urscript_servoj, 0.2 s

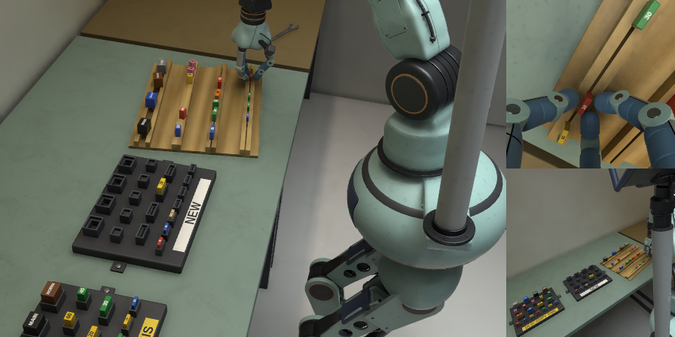R joints 36 27 111 8 36 -52, 358 -271 39, 0 0 -100, 99 17 0, 14, tips 0 -20 147, 11 6 146, -11 6 146. Torso joints 273. Base. Camera 150 1034 864, 10 -75 -65, -98 -19 7
servoj([0.6250, 0.4675, 1.9408, 0.1431, 0.6210, -0.9027])
rq_move(230)
set_thumb([0.000, -0.020, 0.147])
set_index([0.011, 0.006, 0.146])
set_middle([-0.011, 0.006, 0.146])
set_torso([0.273])
set_base([0.000, 0.000, 0.0000])

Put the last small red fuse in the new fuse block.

rq_move(244)
set_thumb([0.000, -0.016, 0.147])
set_index([0.007, 0.004, 0.146])
set_middle([-0.007, 0.004, 0.146])
set_base([0.000, 0.000, 0.0001])
